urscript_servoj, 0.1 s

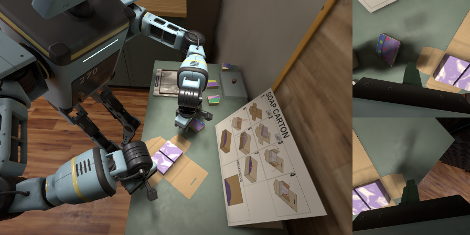R joints 96 48 -74 104 73 -96 68, 499 -262 48, -2 -7 -100, -24 -97 7, 0. L joints 108 14 -89 85 78 -91 67, 523 37 52, 1 6 -100, -7 -100 -6, 0. Torso joints 372. Base. Camera 673 -382 695, -26 55 -79, 87 49 5
servoj([1.6801, 0.8328, -1.2944, 1.8138, 1.2803, -1.6705, 1.1850]) # right
rq_move(255) # right
servoj([1.8886, 0.2492, -1.5482, 1.4878, 1.3527, -1.5805, 1.1717]) # left
rq_move(255) # left
set_torso([0.372])
set_base([0.000, 0.000, 0.0000])

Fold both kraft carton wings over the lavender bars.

servoj([1.6711, 0.8315, -1.2987, 1.8090, 1.2709, -1.6594, 1.1834]) # right
servoj([1.8817, 0.2501, -1.5734, 1.4844, 1.3426, -1.5572, 1.0286]) # left
rq_move(254) # left
